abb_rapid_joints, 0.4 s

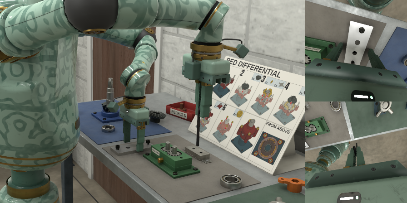R joints 121 48 -113 101 136 -100 46, 479 -259 249, 0 1 -100, 54 -84 0, 5. L joints 78 34 -108 126 89 -92 -23, 303 112 23, -1 -1 -100, -53 85 0, 76. Torso joints 371. Base. Camera 390 -1222 540, -2 96 -27, 100 3 3
T_ROB_R: MoveAbsJ [120.5,48.0,-113.3,100.5,136.4,-99.7,46.3], vmax, fine, tool0;
T_ROB_R: g_MoveTo 5.5;
T_ROB_L: MoveAbsJ [78.1,33.9,-107.6,125.7,89.3,-91.8,-23.3], vmax, fine, tool0;
T_ROB_L: g_MoveTo 75.9;
Set_torso [370.8];
Set_base [0.0,0.0,0.0];

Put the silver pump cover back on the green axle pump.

T_ROB_R: g_MoveTo 0.3;
T_ROB_L: MoveAbsJ [76.8,33.7,-107.9,124.8,87.5,-91.1,-23.8], vmax, fine, tool0;
Set_base [-0.1,0.0,0.0];
